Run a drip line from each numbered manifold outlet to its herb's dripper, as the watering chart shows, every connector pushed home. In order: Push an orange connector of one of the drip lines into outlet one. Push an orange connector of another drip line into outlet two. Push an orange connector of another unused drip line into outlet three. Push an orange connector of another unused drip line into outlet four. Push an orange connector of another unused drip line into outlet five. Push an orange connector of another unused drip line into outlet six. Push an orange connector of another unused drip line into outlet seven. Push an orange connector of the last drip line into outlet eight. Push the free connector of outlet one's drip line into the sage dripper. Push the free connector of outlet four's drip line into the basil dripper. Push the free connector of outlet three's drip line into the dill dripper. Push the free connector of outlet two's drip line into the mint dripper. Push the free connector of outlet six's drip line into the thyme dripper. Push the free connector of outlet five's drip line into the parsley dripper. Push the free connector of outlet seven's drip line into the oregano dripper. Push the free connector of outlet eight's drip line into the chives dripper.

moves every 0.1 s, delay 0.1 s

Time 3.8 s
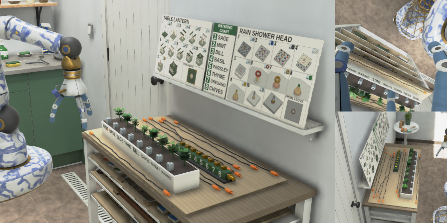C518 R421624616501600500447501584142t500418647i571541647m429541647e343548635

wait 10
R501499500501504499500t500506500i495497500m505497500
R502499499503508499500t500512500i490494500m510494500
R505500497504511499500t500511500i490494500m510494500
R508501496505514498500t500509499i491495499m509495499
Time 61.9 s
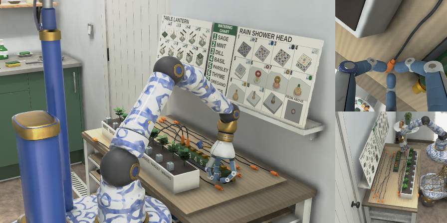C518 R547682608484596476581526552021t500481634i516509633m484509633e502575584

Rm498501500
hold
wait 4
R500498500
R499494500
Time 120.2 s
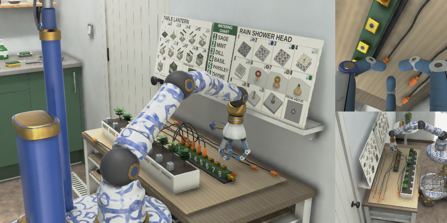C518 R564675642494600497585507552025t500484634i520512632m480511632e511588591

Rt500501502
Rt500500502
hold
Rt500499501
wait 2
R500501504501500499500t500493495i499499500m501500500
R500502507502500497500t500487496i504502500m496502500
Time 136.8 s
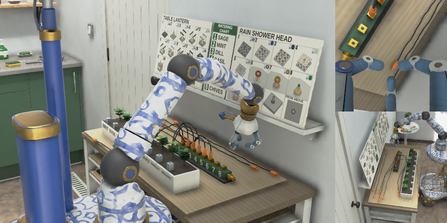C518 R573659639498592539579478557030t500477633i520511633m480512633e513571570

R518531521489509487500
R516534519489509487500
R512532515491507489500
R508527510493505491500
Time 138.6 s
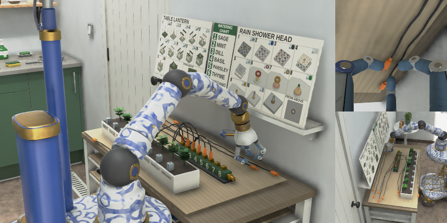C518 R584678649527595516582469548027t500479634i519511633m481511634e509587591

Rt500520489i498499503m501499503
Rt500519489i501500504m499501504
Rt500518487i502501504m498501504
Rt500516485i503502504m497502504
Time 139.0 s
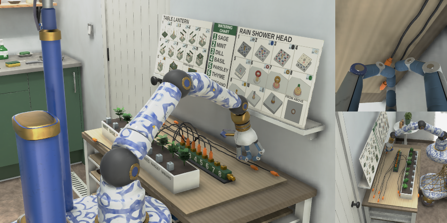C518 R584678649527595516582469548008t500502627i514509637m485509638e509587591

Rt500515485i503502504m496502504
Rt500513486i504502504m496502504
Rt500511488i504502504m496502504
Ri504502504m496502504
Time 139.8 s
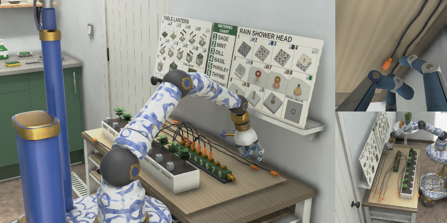C518 R584679649527595516582469548038t500528601i523513646m477513647e509588592

R493518525
R495515513
R498509504
R499506500
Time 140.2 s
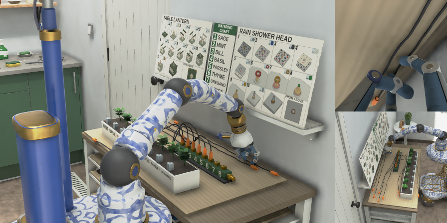C518 R581685658526595516581470550038t500528602i523513647m477513647e510596597

R494505496499500502500
R487505492497500504500i501500500m500501500e494495500
R481504489496500506500m500497500e493493500
R477503486495500508500i502492500m500491499e495492498
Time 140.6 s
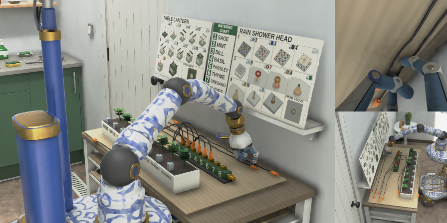C518 R579686657525596515582471550041t500528602i522518647m477519647e508595597

R477502486494500510500i502487499m500485498e498494497
R479502487494500510500i501485499m502484497e499497498
R488497492496500507500
R497491496497499505500i499501500m500507501
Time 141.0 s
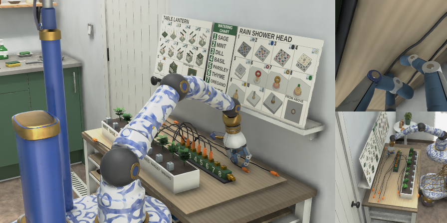C518 R571685652515599509584483551037t500528602i524512646m477507645e507591596

R503484495497499504500i498507500m499510502
R504482492497500504500i499507501
R503487494m499502501
hold
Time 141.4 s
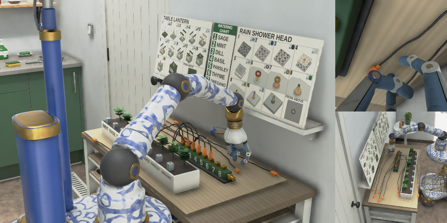C518 R570680650509599505585490552037t500528602i522513646m478513646e508591594

hold
hold
hold
hold
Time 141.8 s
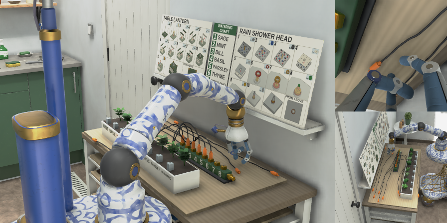C518 R570679649508600505585491552038t500528602i523513647m477513647e509591594

R501501496497500500500t500496505i499499496m501499496
R502502492494500499500t500472523i499499489m501499489
R503502491493500498500t500453528
R502502491492500497500t500462520i499499491m501499491
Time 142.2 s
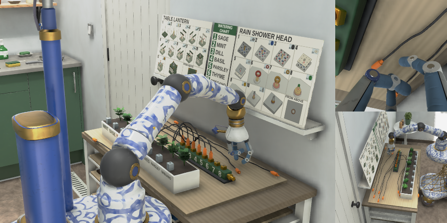C518 R571679647508600500585493552029t500520611i521512642m479512642e509592595

R503502491492499497500t500477509m501500495
R503502492493499498500t500489504
R501501495496500499500i500500499
R500500498498500499500
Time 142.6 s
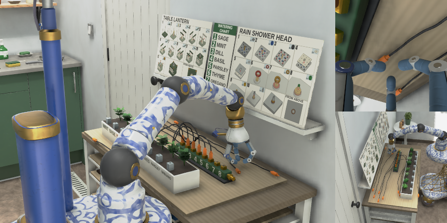C518 R572680644512599490584495554028t500479633i520511633m480511633e508594597

Rt500500499
hold
hold
hold
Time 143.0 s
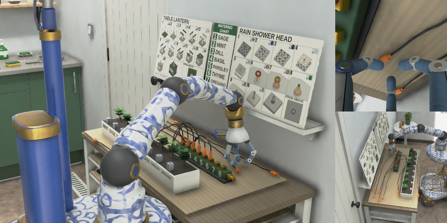C518 R572680643513598488584496554030t500477633i520511633m480512633e507595597

R500499500
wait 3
R500503498500506500500
R500506496500513500500
R500508496499515500500
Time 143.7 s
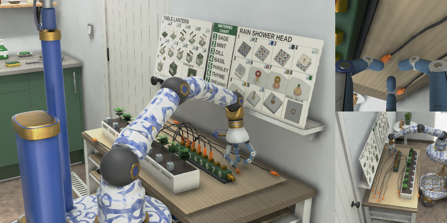C518 R572681642512598487587496549030t500477633i520511633m480512633e507595597

R500508496499515500500
R500508496499515499500
R501508496500514499500
R500509497500509500500
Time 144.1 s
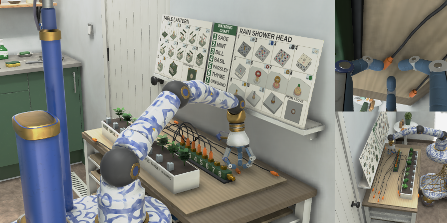C518 R572684641509598484596495529030t500477633i520511633m480512633e508598599

R500509498
R500508500
R500506500
R500503500
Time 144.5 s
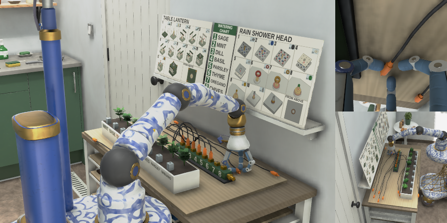C518 R572688640508598484597496523029t500477633i520511633m480512633e509601599

hold
hold
R500500499t500505500i496498501m504497500
R500498499
Rt500505500i496498500m504497500
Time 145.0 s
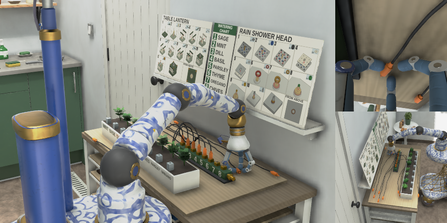C518 R572688640508598484597496523025t500480633i518510633m482510633e509601599

Rt500504500i495497500m505498500
R500500500t500504500i495497500m505498500
R500501500t500499500m500500499
Rt500502498i496498497m503497497
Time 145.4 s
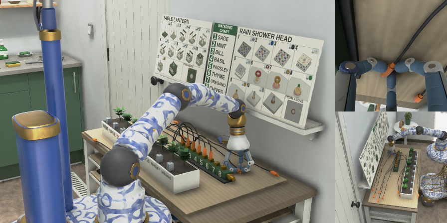C518 R572687640508598484597496523015t500484633i513508633m487509633e509600599

R500502500t500508494i489494491m511492491
Rt500512492i486492488m515491488
R500501500m513491490
Rt500512493i489491491
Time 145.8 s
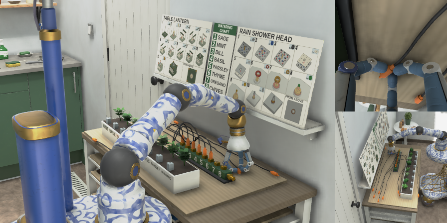C518 R572688640508598484597496523009t500484632i509508630m493508630e509601600

Ri489491491
R500496500
R500491500
R499484501
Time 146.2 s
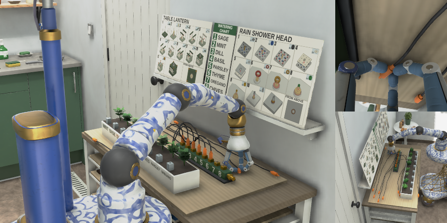C518 R572687640508598484597496523008t500484632i508507630m494508630e509601599

R498482503
R498487503
hold
hold
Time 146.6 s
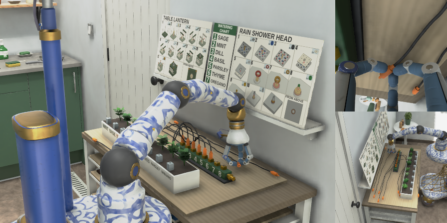C518 R572681641508598484597496523008t500484632i508507631m494508630e508598599

hold
R498492503504498502500
R495485507508497504500
R492478507512495506500
R491475507514494507500
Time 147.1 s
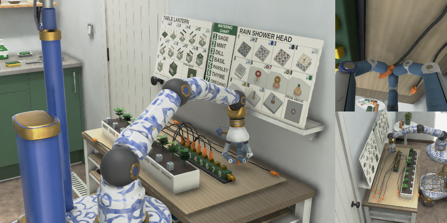C518 R571678643506599489597497525008t500484632i508507631m494508630e509595597

R490474504516493508500t500513492i487490489m510490490
R490476502516493508500t500515491i486489487m512489488
R490478500516493508500t500516490i484488485m514488486
R490479498516493509500t500517489i483487484m514487485
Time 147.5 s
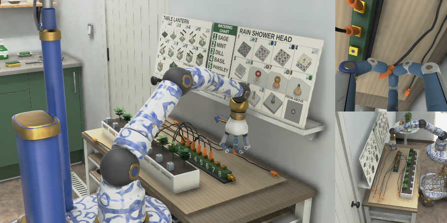C518 R566668646496599511594500534008t500485632i508507631m495508630e509583588

R491482496516494509500
R491485495516494509500t500517489m514486485
R491488494515493508500
R491490494515493508500
